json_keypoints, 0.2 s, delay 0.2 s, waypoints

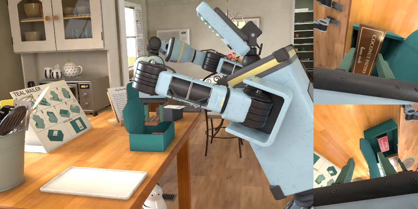R 629 -152 1147, -1 40 -92, -100 -2 0, 56. L 497 64 1038, 0 1 -100, 98 20 0, 49. Base. Camera -121 1285 1365, 44 -88 -19, -90 -43 -5
{"right": {"points": [631.1, -200.4, 1257.2, 667.3, -151.1, 1147.2, 591.6, -152.9, 1147.6]}, "left": {"points": [496.9, 62.7, 1158.4, 530.6, 70.8, 1038.4, 462.8, 56.9, 1038.4]}, "base": [0.0, 0.0, 0.000]}

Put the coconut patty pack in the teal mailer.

{"right": {"points": [631.0, -200.1, 1256.9, 667.4, -151.0, 1146.9, 591.7, -152.6, 1147.3]}, "left": {"points": [525.6, 6.6, 1145.9, 553.0, 12.7, 1025.9, 498.6, 1.2, 1025.8]}, "base": [0.0, -0.2, -0.001]}
